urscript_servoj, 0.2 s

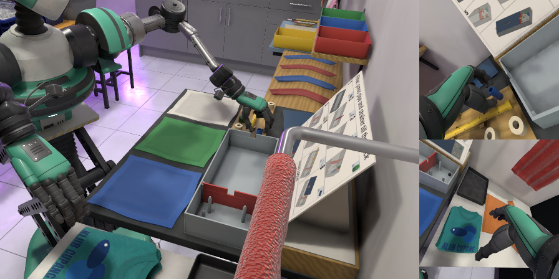R joints 113 68 -91 128 -108 74 -125, 469 -184 198, -1 -1 -100, 99 14 -1, 96, tips 15 -12 123, 21 106 124, 4 106 125, -13 107 122, -28 104 102. L joints 62 101 -75 116 31 -38 76, 482 495 58, 24 9 -97, -89 -38 -26, 34, tips 15 -23 124, 24 -71 125, 6 -71 125, -10 -40 66, -21 -39 60. Torso joints 223. Base. Camera 969 -353 664, -53 63 -57, 75 66 4
servoj([1.9710, 1.1926, -1.5880, 2.2392, -1.8782, 1.2997, -2.1882]) # right
rq_move(0) # right
set_thumb([0.015, -0.012, 0.123]) # right
set_index([0.021, 0.106, 0.124]) # right
set_middle([0.004, 0.106, 0.125]) # right
set_ring([-0.013, 0.107, 0.122]) # right
set_little([-0.028, 0.104, 0.102]) # right
servoj([1.0836, 1.7588, -1.3056, 2.0316, 0.5493, -0.6595, 1.3302]) # left
rq_move(166) # left
set_thumb([0.015, -0.023, 0.124]) # left
set_index([0.024, -0.071, 0.125]) # left
set_middle([0.006, -0.071, 0.125]) # left
set_ring([-0.010, -0.040, 0.066]) # left
set_little([-0.021, -0.039, 0.060]) # left
set_torso([0.223])
set_base([0.000, 0.000, 0.0000])

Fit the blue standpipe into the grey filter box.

servoj([1.0763, 1.7479, -1.3206, 2.0229, 0.5138, -0.6511, 1.3595]) # left
set_ring([-0.010, -0.041, 0.066]) # left
